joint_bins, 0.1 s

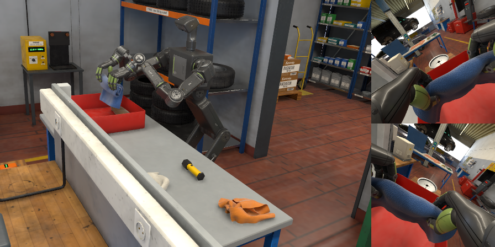R joints 61 19 -38 102 28 -92 47, 591 -79 1080, 22 18 -96, 97 0 22, 13, tips 16 34 123, 21 62 125, 4 61 124, -12 58 122, -28 58 109. L joints 63 20 -41 101 29 -92 49, 590 69 1080, 21 -18 -96, -98 1 -22, 11, tips 15 -30 125, 21 -58 125, 3 -54 127, -13 -51 123, -28 -50 110. Torso joints 430. Base. Camera 1369 2012 1670, -52 -78 -36, -84 53 8

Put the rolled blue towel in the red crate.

127 126 127 116 125 140 124 1 128 128 128 128 128 128 128 128 128 128 128 128 128 128 128 127 126 126 116 124 140 124 0 128 128 128 128 128 128 128 128 128 128 128 128 128 128 128 128 128 128 128
